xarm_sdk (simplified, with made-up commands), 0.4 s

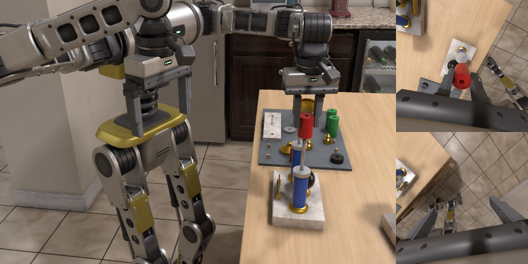R 394 -320 366, 0 0 -100, 0 -100 0, 110. L 518 6 273, 0 0 -100, -77 -64 0, 32. Camera 886 -790 668, -59 68 -44, 76 65 -3
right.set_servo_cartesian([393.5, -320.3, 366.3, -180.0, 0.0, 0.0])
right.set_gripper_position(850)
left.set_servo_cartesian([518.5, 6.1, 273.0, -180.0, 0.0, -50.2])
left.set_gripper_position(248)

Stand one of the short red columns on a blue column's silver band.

right.set_servo_cartesian([393.5, -320.2, 366.4, -180.0, 0.0, 0.0])
left.set_servo_cartesian([519.1, 6.4, 263.2, -179.9, 0.0, -50.2])
left.set_gripper_position(178)
